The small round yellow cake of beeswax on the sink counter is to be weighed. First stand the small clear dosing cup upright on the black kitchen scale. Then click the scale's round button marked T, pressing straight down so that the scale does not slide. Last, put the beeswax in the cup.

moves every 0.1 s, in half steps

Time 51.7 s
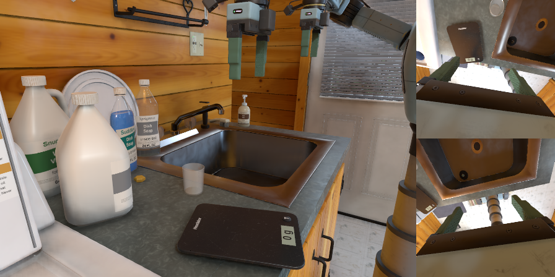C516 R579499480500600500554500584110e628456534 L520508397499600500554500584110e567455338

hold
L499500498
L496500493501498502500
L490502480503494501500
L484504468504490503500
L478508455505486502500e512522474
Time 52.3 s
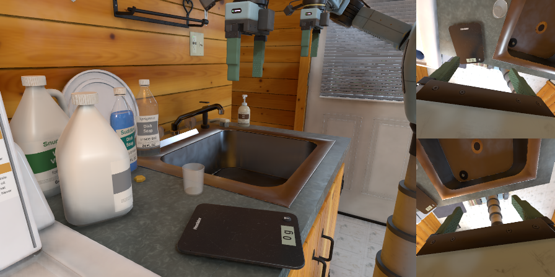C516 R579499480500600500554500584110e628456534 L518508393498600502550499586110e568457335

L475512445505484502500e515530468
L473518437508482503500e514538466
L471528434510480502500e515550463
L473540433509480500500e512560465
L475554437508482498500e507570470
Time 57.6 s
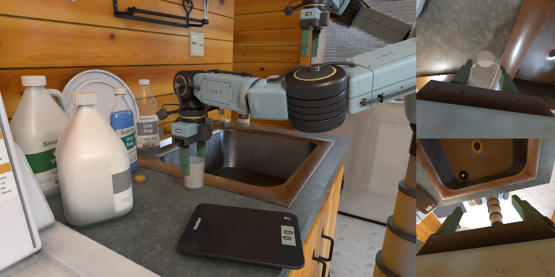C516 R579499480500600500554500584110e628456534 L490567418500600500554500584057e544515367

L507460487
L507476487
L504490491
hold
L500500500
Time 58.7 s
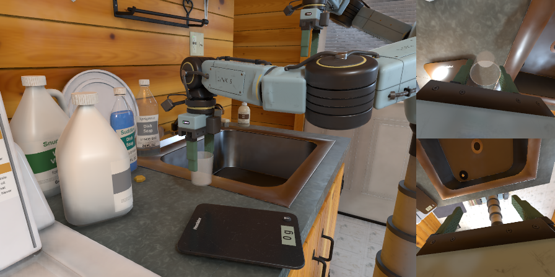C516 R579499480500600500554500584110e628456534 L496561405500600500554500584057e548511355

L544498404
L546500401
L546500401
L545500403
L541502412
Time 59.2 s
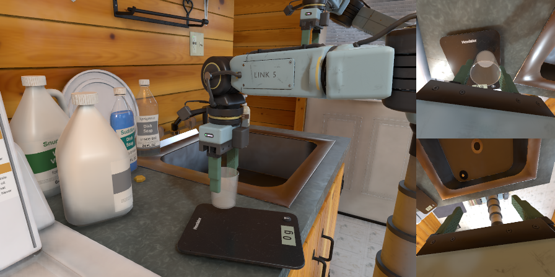C516 R579499480500600500554500584110e628456534 L508561378499600500554501584057e562501331

L535508427
L522524451
L511536477
L504534494
L501526497
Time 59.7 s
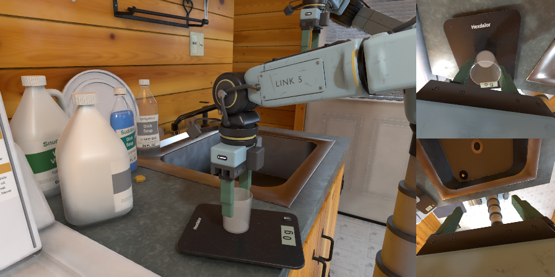C516 R579499480500600500554500584110e628456534 L512568369500600500554500584057e569495324

L498512501
hold
L500502500
hold
L500502500500498500518
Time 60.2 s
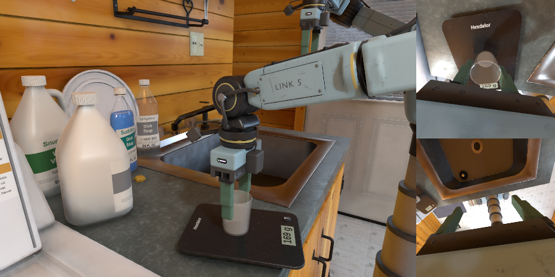C516 R579499480500600500554500584110e628456534 L512569370500600500554500584057e569496324

hold
L500500500500500500500
hold
L500496500
L500482500
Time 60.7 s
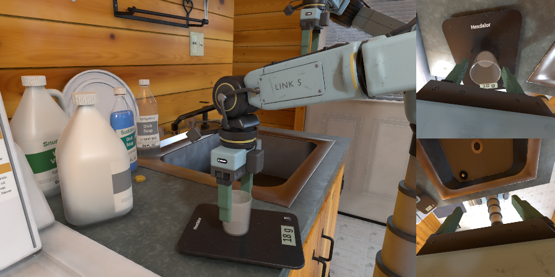C516 R579499480500600500554500584110e628456534 L512569370500600500553500585075e569496324

L500466500
L503448501
L508442503
L526456507
L547480512500500500460
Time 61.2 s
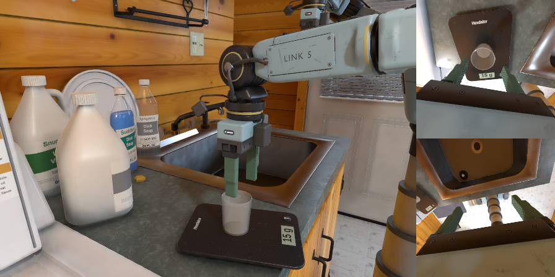C516 R579499480500600500554500584110e628456534 L516556371499600500554500584075e571492322

L567504518502500499460
L580520520502500499460
L582528521499500498460
L575532520499500498460
L557532516502500499471
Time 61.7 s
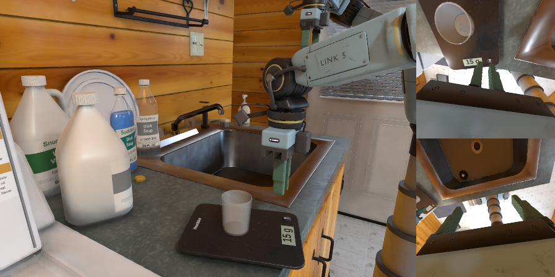C516 R579499480500600500554500584110e628456534 L534561376500600499554501584015e577485318

L541528511
L523518506
L511510504
hold
hold
hold
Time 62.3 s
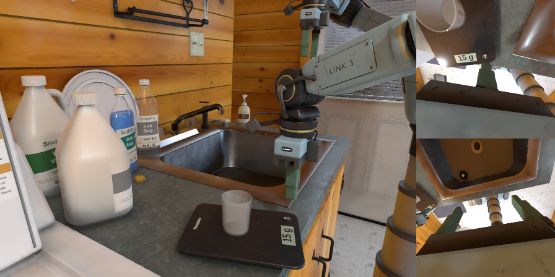C516 R579499480500600500554500584110e628456534 L540566377500600500554500584000e578485318

L498516501
L496532502
L496542502
L498544501
L500538500
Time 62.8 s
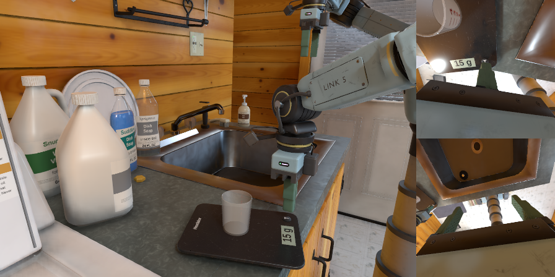C516 R579499480500600500554500584110e628456534 L540573377500600500554500584000e575488319

L500526500
L500518500
L500516500
L500510500
hold
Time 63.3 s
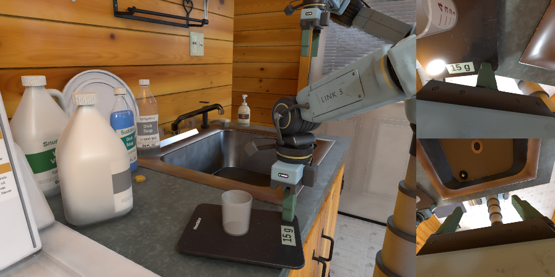C516 R579498480500600500554500584110e628456534 L540578378500600500554500584000e574490320

hold
L495486503501498502500
L488466508503496505500
L471448519504494512500
L455446531504492513540
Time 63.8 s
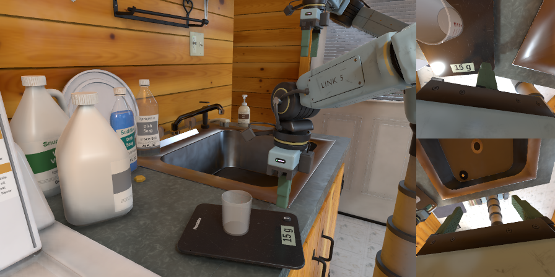C516 R579499480500600500554500584110e628456534 L537572380495600502551501586000e575488320

L431460546505492515540
L412480557508490516540
L404494564506490517528
L405500565506490517500e447554551
L403502566507490519500e451548554
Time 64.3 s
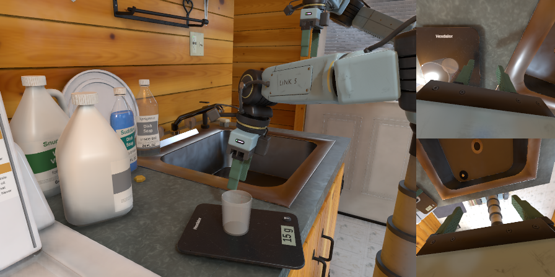C516 R579498480500600500554500584110e628456534 L515566394481598507543502590050e564501328

L404502564507490519500
L406504563507490519500
L403500565507490519500
L404502564507490519500
L404502564507490519500
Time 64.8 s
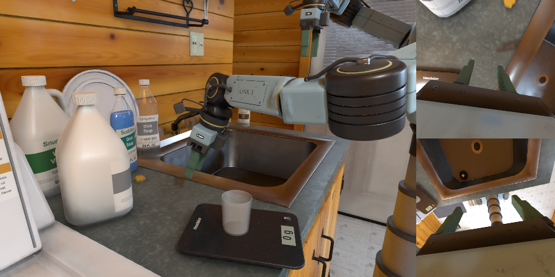C516 R579499480500600500554500584110e628456534 L486567413463592511533502595050e553513346

L404504564506490521500
L404504564506490521500
L407506560507490519500
L414508556506490517500
L429508547505492515500e484504575
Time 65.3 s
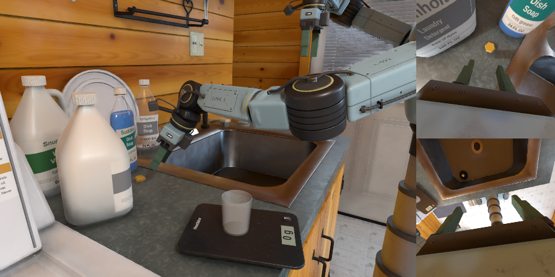C516 R579499480500600500554500584110e628456534 L462569430448585512523500597050e545519370

L447508533504496512500
L469504518502498508500
L486502507
hold
L497500499
hold
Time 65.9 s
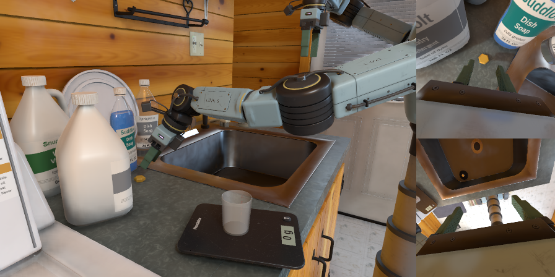C516 R579499480500600500554500584110e628456534 L456569433444582512522500598050e544519379

hold
L488516499
L475532499
L468542503
L464540505
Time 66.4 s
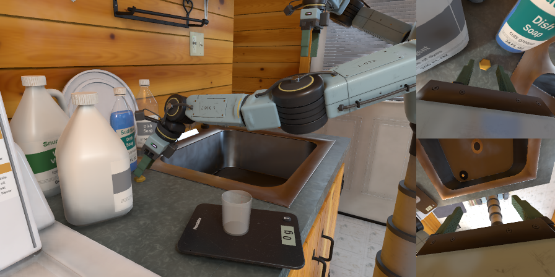C516 R579499480500600500554500584110e628456534 L451577433445582512522500598050e544520385

L473532505
L484520504
L494510501
hold
hold
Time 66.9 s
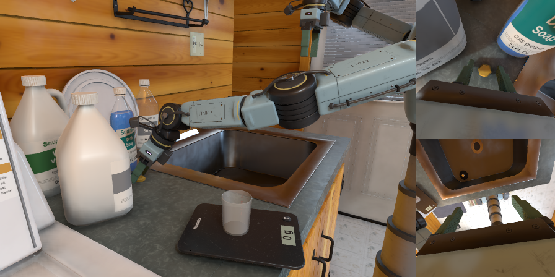C516 R579499480500600500554500584110e628456534 L448580434444582512522500598050e544520395

L500502500500500500479
hold
L500500500
hold
hold
hold
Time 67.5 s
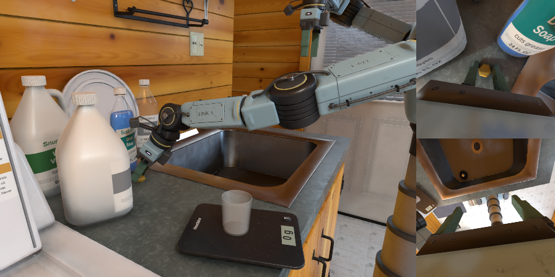C516 R579499480500600500554500584110e628456534 L448581434444582512522500598031e544520395

L500484500
L500466500
L504452496
L509450491
L510460488
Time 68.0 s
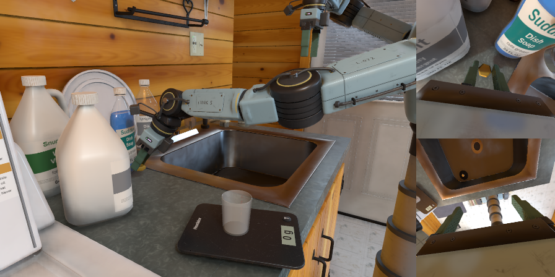C516 R579499480500600500554500584110e628456534 L449571433444582512522500598031e543518388

L507474492
L504488496
hold
hold
hold
L513496487
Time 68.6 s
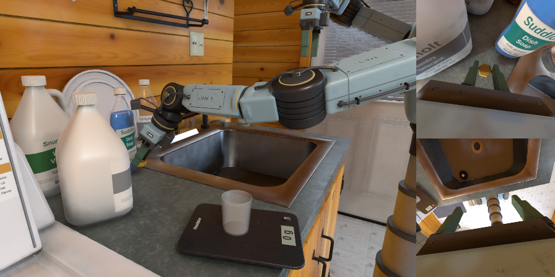C516 R579499480500600500554500584110e628456534 L450568432444582512522500598031e543517384

L529492470499500498500
L547486447499500494500e510494412
L562482436498500492500
L571480428498500492500
L575478427498500492500
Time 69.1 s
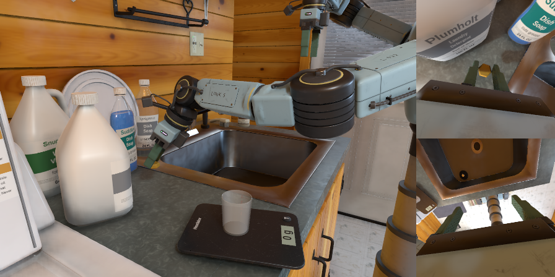C516 R579499480500600500554500584110e628456534 L461564420447584511522500598031e547516361

L574478425499500489500
L572478426499500489500
L572478426497500490500
L573478423498500492500
L573478423500500491500
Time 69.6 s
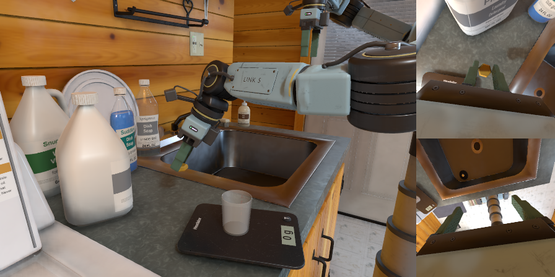C516 R579499480500600500554500584110e628456534 L483557398454588510522500598031e558507337

L574478425499500489500
L574482425497500490500
L573488423497500490500
L571496427500500491500
L565502434500498491500
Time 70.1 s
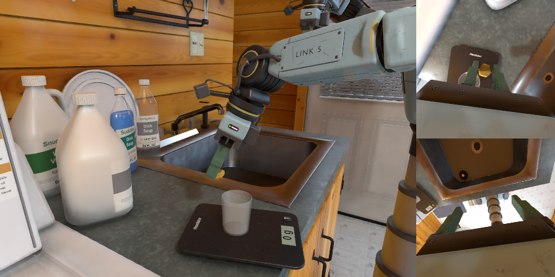C516 R579499480500600500554500584110e628456534 L501553380460591508522500598031e574488320

L549512451
L532522466e530478485
L517528480499500498500
L505526493
L502518499
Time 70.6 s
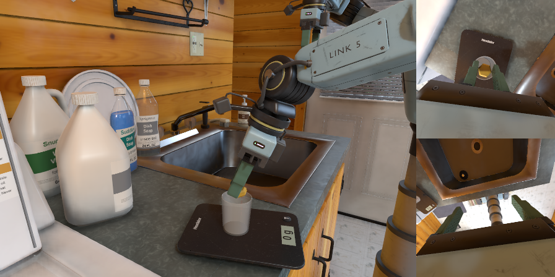C516 R579499480500600500554500584110e628456534 L511559370463593508521500598031e581482316

L500508500
hold
hold
L500498500500500500513
hold
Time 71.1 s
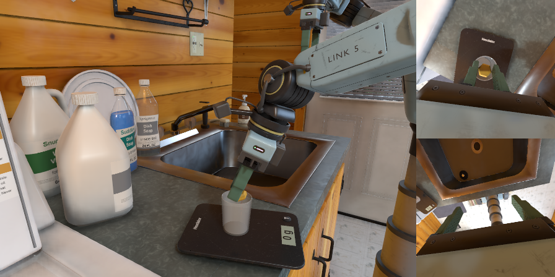C516 R579499480500600500554500584110e628456534 L511560370463593508521500598034e581482317

hold
hold
L500498500500500500540
L500482500500500500540
L500462500500500500540
